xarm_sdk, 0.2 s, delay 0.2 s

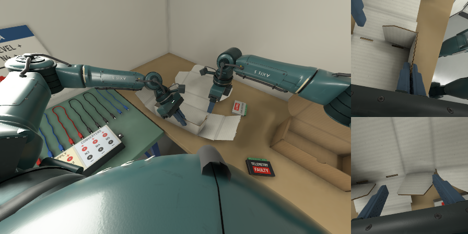R 527 -61 67, 3 0 -100, 96 -26 3, 87. L 398 53 52, -20 -65 -73, -96 28 1, 3. Base. Head 14 52. Camera 102 18 460, 60 15 -78, 24 -97 0
right.set_servo_cartesian([527.1, -60.8, 67.0, 178.4, -0.4, 74.7])
right.set_gripper_position(672)
left.set_servo_cartesian([398.2, 52.8, 52.1, 178.9, -42.9, -105.6])
left.set_gripper_position(21)
base.move(0.0, 0.0, 0.0)
head.move(13.9, 51.6)

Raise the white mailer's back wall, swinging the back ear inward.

right.set_servo_cartesian([486.2, -46.0, 81.5, 180.0, -0.3, 75.0])
right.set_gripper_position(659)
left.set_servo_cartesian([401.6, 51.6, 50.2, 178.9, -42.7, -104.3])
left.set_gripper_position(0)
base.move(-0.2, 0.1, 0.0)
